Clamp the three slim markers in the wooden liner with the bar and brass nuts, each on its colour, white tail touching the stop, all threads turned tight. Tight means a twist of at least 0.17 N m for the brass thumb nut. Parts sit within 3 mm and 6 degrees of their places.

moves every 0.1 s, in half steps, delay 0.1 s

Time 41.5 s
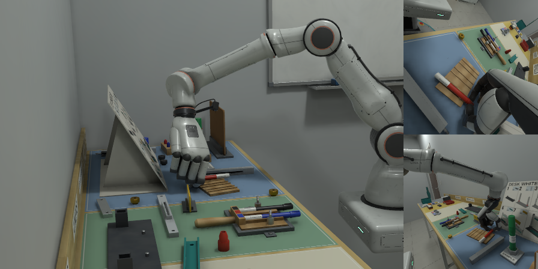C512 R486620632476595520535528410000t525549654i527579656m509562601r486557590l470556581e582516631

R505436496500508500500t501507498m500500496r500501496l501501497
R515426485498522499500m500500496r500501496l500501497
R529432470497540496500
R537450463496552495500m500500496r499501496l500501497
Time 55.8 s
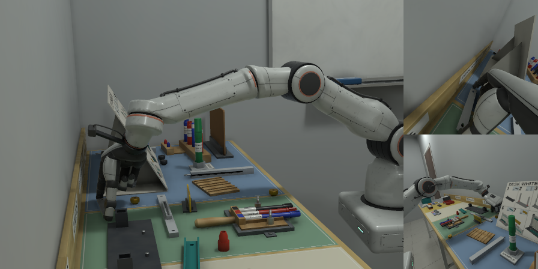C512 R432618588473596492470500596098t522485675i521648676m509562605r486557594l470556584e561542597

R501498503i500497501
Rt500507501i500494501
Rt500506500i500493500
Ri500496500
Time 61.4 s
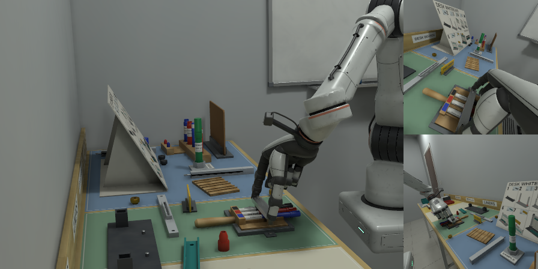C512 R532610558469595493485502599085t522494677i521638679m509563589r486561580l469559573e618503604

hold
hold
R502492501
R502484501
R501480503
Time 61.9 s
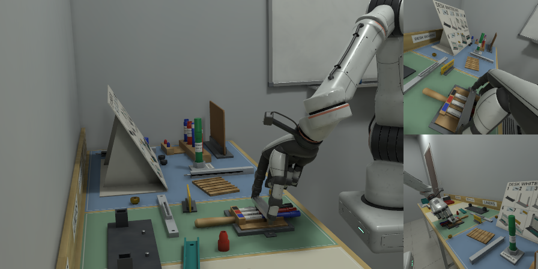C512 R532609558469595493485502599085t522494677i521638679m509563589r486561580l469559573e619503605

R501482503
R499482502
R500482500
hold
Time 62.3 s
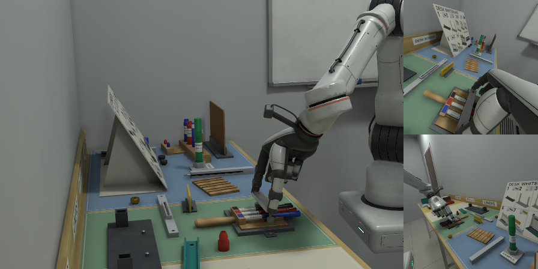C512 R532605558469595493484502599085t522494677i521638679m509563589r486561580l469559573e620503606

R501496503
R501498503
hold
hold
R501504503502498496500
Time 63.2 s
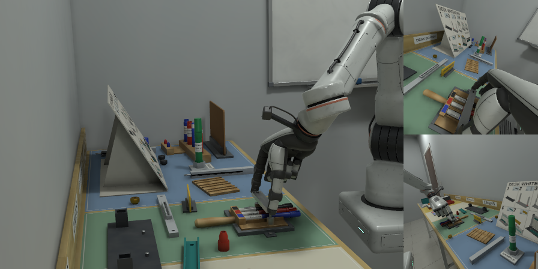C512 R532606558471596495483500599085t522494677i521638678m509563589r486561580l469559573e619503605

R501510503
R501510503
R501508503
R501508503
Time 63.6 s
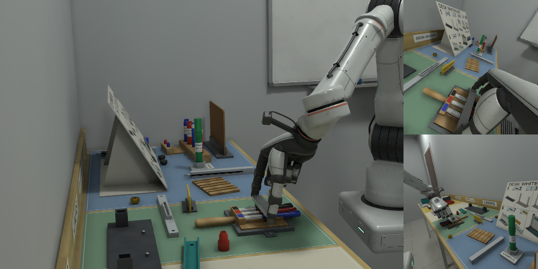C512 R532609558471596495483500599085t523494677i521638678m509563589r486561580l469559573e618503604

R502506501
R502504501t499516502
R499504502
hold
R502498501
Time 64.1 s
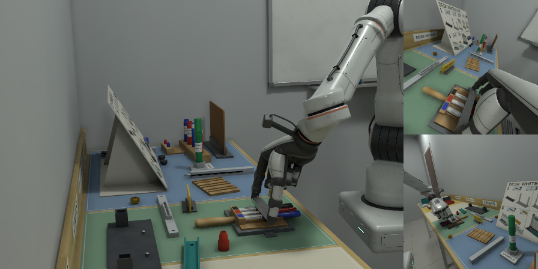C512 R532610558471596494483501599085t523494677i521638678m509563589r486561580l469559573e618503603

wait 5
Rt499510502i500491502
Rt500502500i500498500
Rt500499500i500501500
Rt500499500i500501500
Rt500498500i500502500
Rt500498500i500502500
Rt500493499i500506499m500499505r500499502l501498503
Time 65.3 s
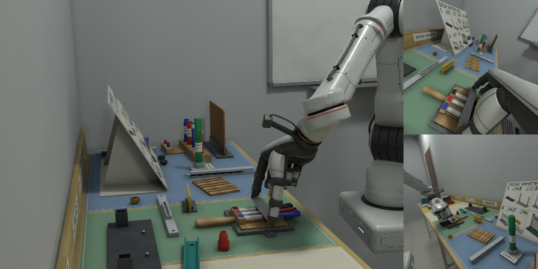C512 R532610558471596495483501599089t522492677i521641678m509563589r486561580l469559573e618504603

Ri501506499m500498509r500499505l501497504
Ri501504499m500498510r500498505l501498507
Rm500500509r500498509l500499505
Rm500501506
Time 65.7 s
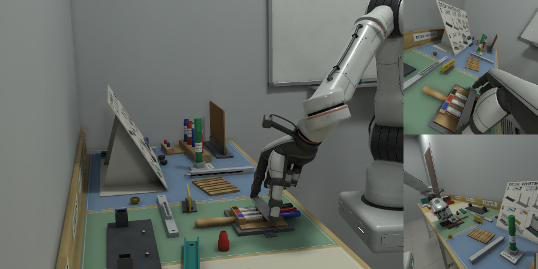C512 R532610558471596495483500599098t522485676i522647677m509561598r486559584l469556577e618504603

Rm500501504r500499507l500500502
Rt499499500r500500503l501500502
Rm500500501r500500502l501500502
Rm500500501l501500502
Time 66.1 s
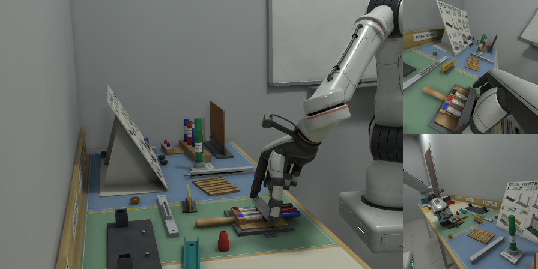C512 R532610558471596495483500599100t522484675i522648676m509562604r486557593l469556581e618504603

Rl500500502
R501496503
R501490503l501499502
R501478503
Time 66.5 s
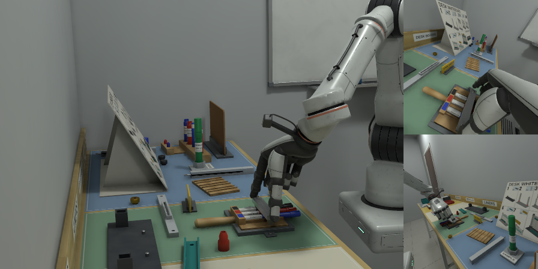C512 R532610558471596495483500599100t521484675i522648676m509562605r486557594l469556584e618503604

R499464502
R499458502
R501464503
R502474501
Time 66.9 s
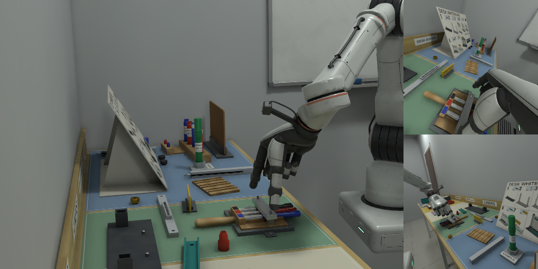C512 R532602558471596494483501599100t521484675i522648676m509562605r486557594l470555585e620503606

hold
hold
hold
hold
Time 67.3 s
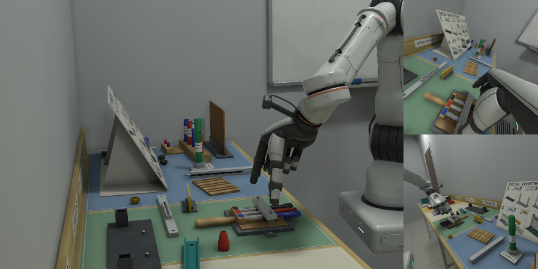C512 R532600558471596495483500599100t521484675i522648676m509562605r486557594l470555585e620503607

R501498503
Rt500505501i500499500
R501494503t500511502i500494502
R501488503t500515501i500489501
R503480508501502498500i500485501
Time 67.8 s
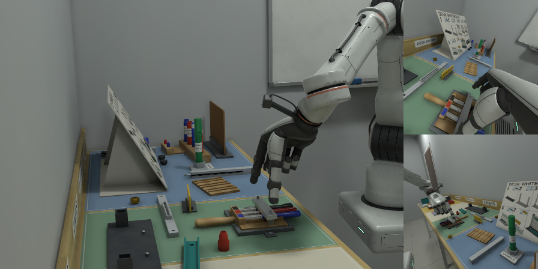C512 R532599558471596495483500599091t521491676i522644678m509562605r486557594l470555585e620502607

R503474515t500506500i499489500
R508478533501504494500i499490500
R514488552500508491500t500502498i500488500
R518498566501510489500t500508500i500489500
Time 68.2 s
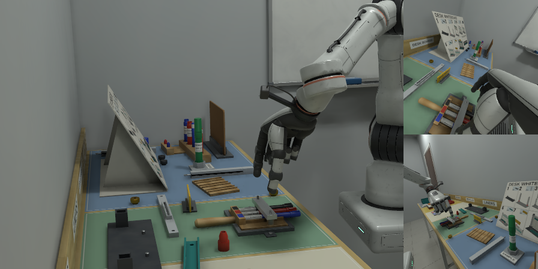C512 R534595564475597496486500599073t521500677i521627678m509562605r486557594l470555585e622502610

R519504575503510486500t500512500i500489500
R520508583504512484500t500512500i500488492
R522508584503512486500t500511500i501488487
R520506583501512485500t500509498i502489480
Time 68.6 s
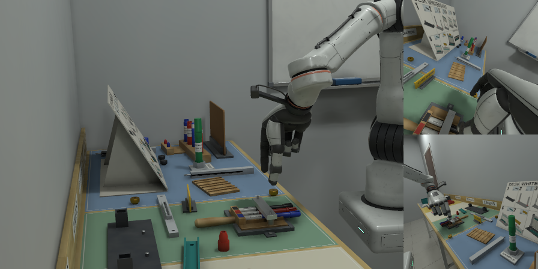C512 R538596580485599498494501600051t521514677i521609673m509562605r486557594l470555585e626501616

R520508583501512485500t500509491i502490486
R519510575503512486500t501511483i502492493
R517514567504510488500i500497499
R513526554503508490500t500505488i500498500
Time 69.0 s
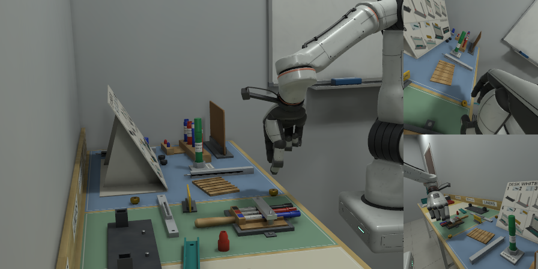C512 R543598597495600499502501600030t523528664i524597657m509562605r486557594l470555585e631500621

R509542539502506492500t501504494
R506550523t501503496
R504548513503502499500t501503499
R503540506t500503500
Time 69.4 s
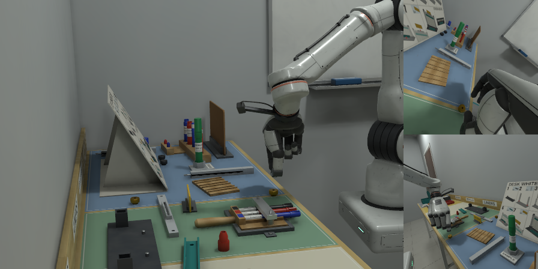C512 R545608605500600500506500600025t523533655i524596657m509562605r486557594l470555585e630500621

R499530502t500504500
R500522500t500503499i500498499m500500499l500500499
R502514501t500501500i500499500m500499500
Rt500501499i500498499
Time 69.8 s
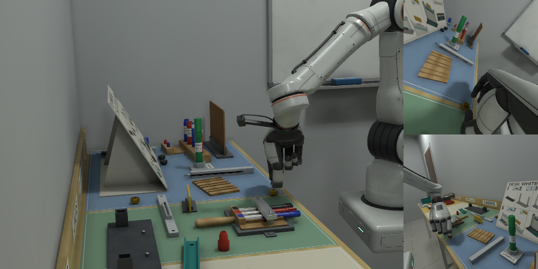C512 R545614605500600500506500600020t523537655i524595656m509562605r486557594l470555584e626501619

Rt501501500i500501500m500500501
hold
Ri500501500
R499500502
R499502502
R500506500
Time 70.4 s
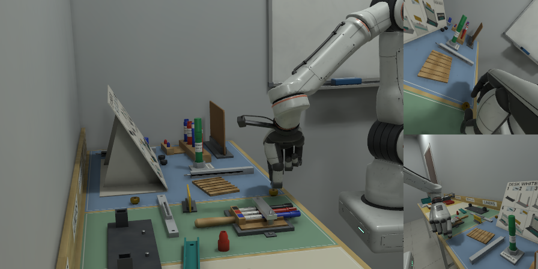C512 R545615605500600500506500600020t524538655i524596656m509562606r486557594l470555584e626501619

R500510500
R500510500498500499500
R500510500
R500510500
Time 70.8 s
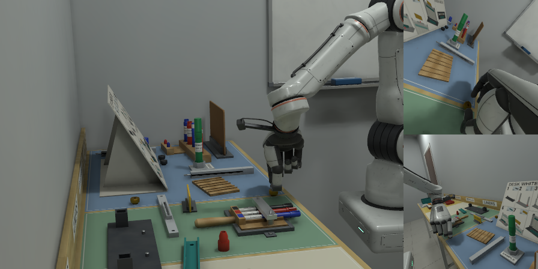C512 R545617605500600500506500600019t524538655i524596656m509562606r486557594l470555584e625501618

R500510500
R500508500500498500500
R501508503
R501508503
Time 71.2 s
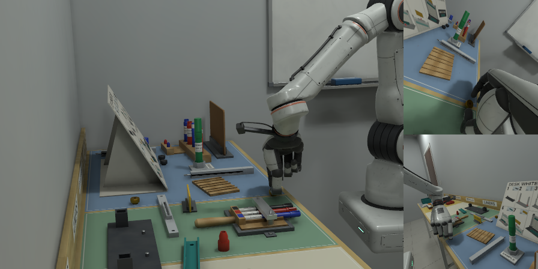C512 R545619605500600500506500600019t524538655i524596656m509562606r486557594l470555584e624501617

R502508501
R500506500
R500504500
R499504502
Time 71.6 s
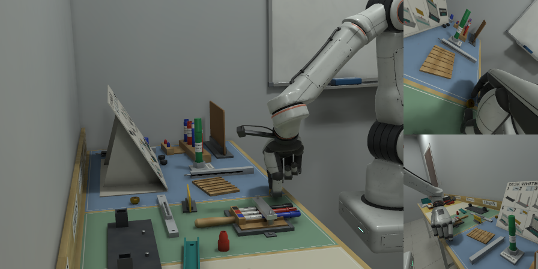C512 R545621605500600500505500600019t524538655i524596656m509562606r486557594l470555584e623501617

hold
hold
hold
R504498502t500504500i500496500
Rt500505500
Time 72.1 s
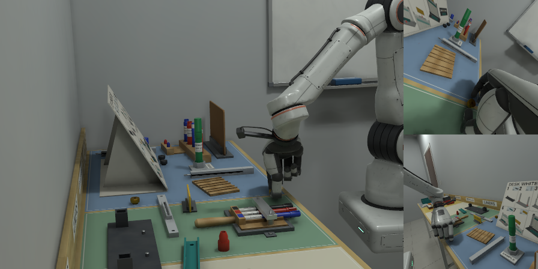C512 R545621605500600500505500600019t524538655i524596656m509562606r486557594l470555584e623501617

Ri500495500
Ri501495500
Rt500501500i501495500
Rt500502500i501495500
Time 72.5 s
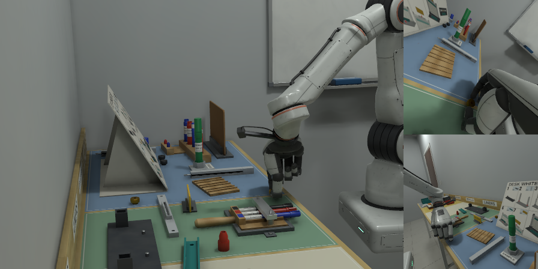C512 R545621605500600500505500600012t524543655i525591656m509562606r486557594l470555584e623501617

Rt500503500i500495500
Rt500499500i500499500
Rt500501499i500498499m500500498r500500499
Rt501504498i501496498m500499495r500500496l501501497
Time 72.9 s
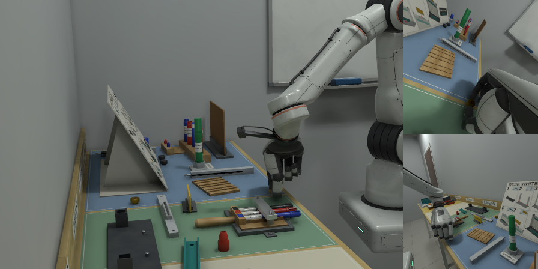C512 R545621605500600500505500600010t524544655i525587657m509562606r486557594l470555584e623501617

Rt501505497i501495497r500500496l501501496
R502498501m500500495r500500496l501501496
R502488501t500506498i501494498m500500495r500500496l501501496
R500474500t500506499r500500496
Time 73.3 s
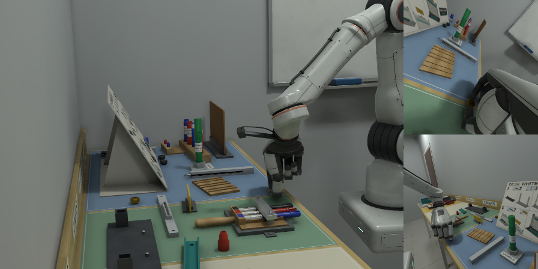C512 R545621605500600500505500600008t525544653i526586656m509561600r486557589l470556580e623501617

R500454500m500500496r500501496l500501497
R499436497500498500500m500500496r500501496l500501497
R495428484500494500500
R485432468500488500500m500501496r499501496l500501497
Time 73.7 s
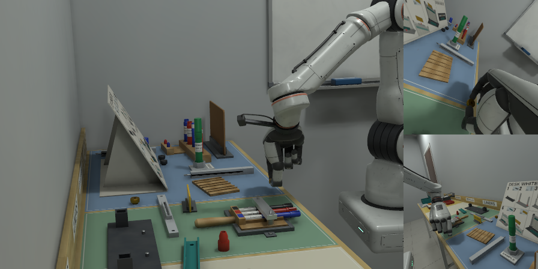C512 R545612604500600500505500600008t525545654i526586657m509561594r486558584l470558576e628500620

R475452444501478498500
R465474423500468500500
R459486409500462500500m500502498r500502499l500501499
R459488409500460500500
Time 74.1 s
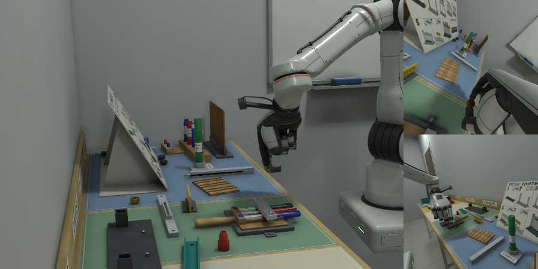C512 R539601590501600500485500599008t525545654i526586657m509562590r486558581l469559573e625501617

R463494415499464502500
R469502430496470503500r499502499
R478520455496480503500
R490536479497490501500
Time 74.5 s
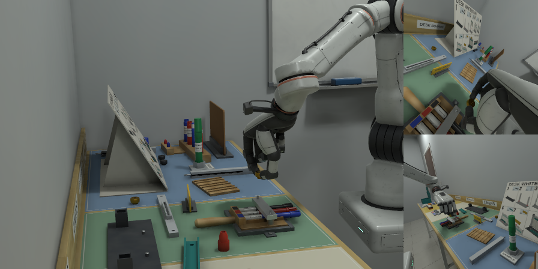C512 R532600574501600501463499593009t525545654i526586657m509564589r486560580l469560573e621502611

R498536495
R500522500
R501508503
hold
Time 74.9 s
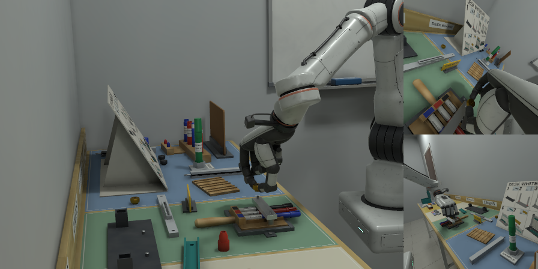C512 R531607571501600500459500591009t525545654i526586657m509564589r485561579l469560572e618502609

hold
R501502503
R501506503
R501508503499500502500
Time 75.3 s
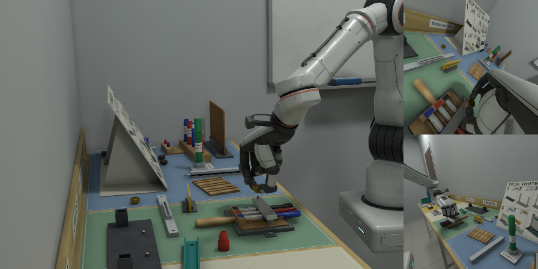C512 R531607571500600500459500591009t525545654i526586657m509564589r485561579l469560572e618502609

R499508502
R499508502
R501506503
R502504501
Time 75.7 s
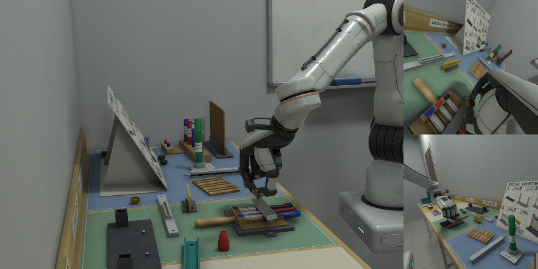C512 R530609571499600500459500591009t525545654i526586657m509564589r485561579l469560572e618503609

R502502501
R501502503
R501504503
hold
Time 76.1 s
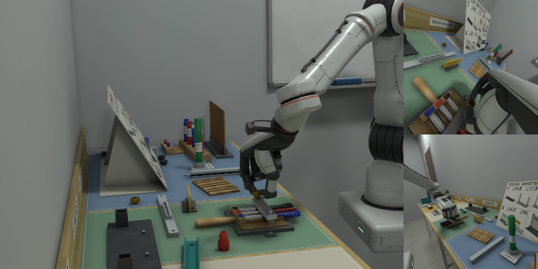C512 R531611571500600500459500591009t524545654i526586656m509564589r485561579l469560572e617503608

R501498503
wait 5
Rt501507498i501493498
R499500502t500501499i500499499m500500502r500499502l500500502
Rt500495500i500505500m500500503r500499503l500499503
Rt498496500i503505500m500499504r500499503
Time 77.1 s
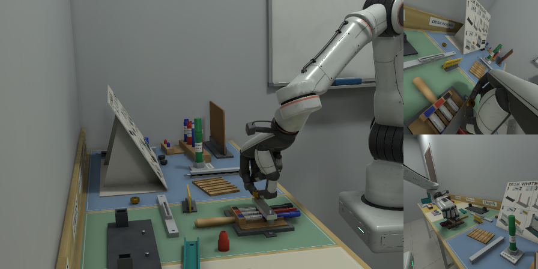C512 R531611571499600500459500591009t524544654i526585657m509564589r485561580l468560573e617503608

Rt492498500i507502500m500499504r500500503l501499502
R502498501t487503500i512497500l501500502
Rt486506500i512494500m500500503r500500502l501500502
Rt492506500i507494500r500499502
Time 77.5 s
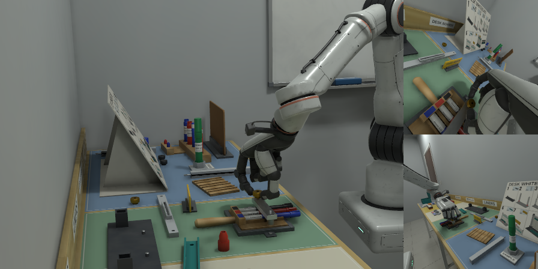C512 R530611571499600500459500591013t516541654i534589656m509563594r485560584l469559576e617503608

Rt500507499i501493499l501499502
Rt505508499i496492498m500500501r500500501
Rt506509498i495492497m500500501r500500501
Rt506506499i496495498m500500501
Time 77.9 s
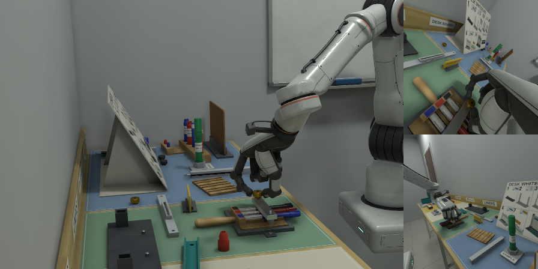C512 R531611571499600500459500591001t510549654i539580656m509563596r486559586l469558578e617503608

Rt507505499i496496498m500500501r500500501
Rt508504498i495496497
Rt509503497i494496497m500500501l500500501
Rt510504497i494496497
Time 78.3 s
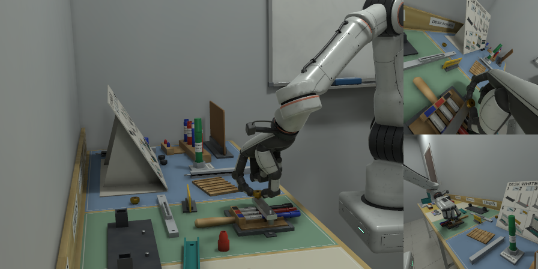C512 R531611571499600500459500591002t513549655i536581657m509563598r486559587l469558579e617503608

Rt510505497i494496497
Rt510506497i494495497
Rt509507497
Rt507507497
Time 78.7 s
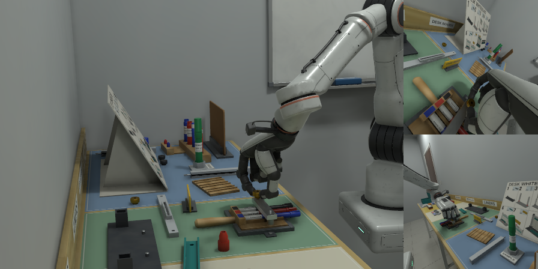C512 R531611571499600500459500591008t521545655i528585657m509563598r486559588l469558580e617503608

Rt503498500i499502500
Rt501496500i499505500
Rt499496500
Rt494497500i504502500
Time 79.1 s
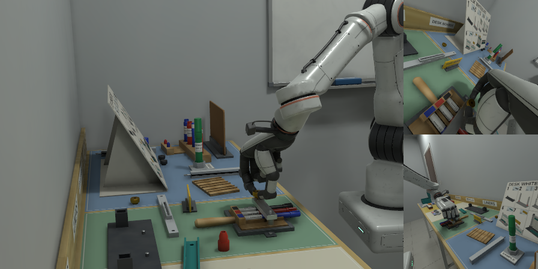C512 R530611571499600499459500591011t526543655i525588657m509563598r486559588l469558580e617503608

Rt488501500i511499500
Rt485505500i514495500
Rt488507499i511493499
Rt496507499i504493499
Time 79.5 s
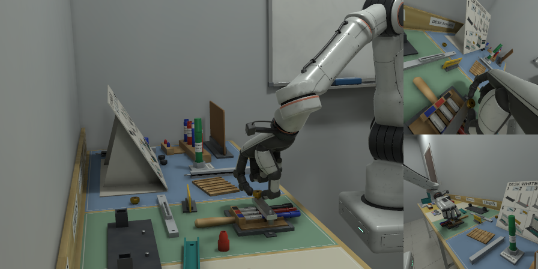C512 R530611571499600500459500591010t511544655i538587657m509563598r486559588l469558580e617503608

Rt503508499i498492498
Rt506509499i495492498
Rt506506499i495494498
Rt507505499
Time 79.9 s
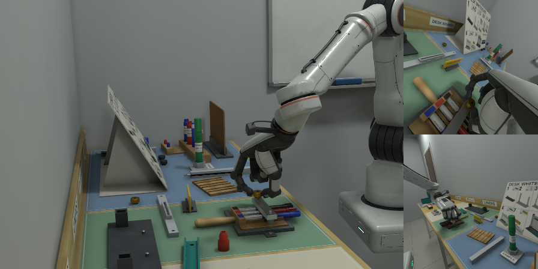C512 R531611571499600500459500591000t510550654i539580656m509563598r486559588l469558580e617503608

Rt507504498i495496497r500500501
Rt508504498i495496497
Rt509504497i494496497
Rt510505497i494496497
